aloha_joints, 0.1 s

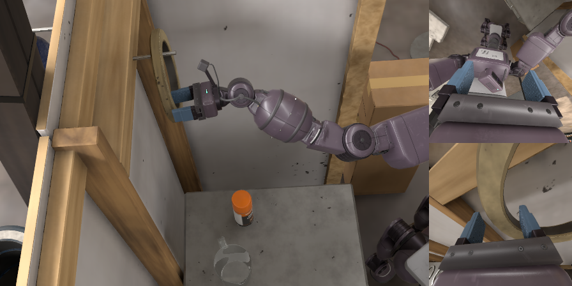R joints 98 32 79 46 150 42 -26, 768 -672 686, 88 -47 -6, -46 -84 -29, 67. L joints 160 38 -96 63 -22 115 -112, 315 -45 834, 0 0 -100, 0 -100 0, 94. Torso joints 394. Camera 1047 86 1884, -21 -44 -87, -80 59 -10
[2.786, 0.658, -1.674, 1.103, -0.384, 2.010, -1.960, 1.00, 1.702, 0.555, 1.384, 0.804, 2.612, 0.724, -0.460, 0.71, 0.394]

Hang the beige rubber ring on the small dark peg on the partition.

[2.786, 0.657, -1.674, 1.103, -0.384, 2.010, -1.959, 1.00, 1.695, 0.429, 1.378, 1.094, 2.665, 0.876, -0.549, 0.71, 0.394]
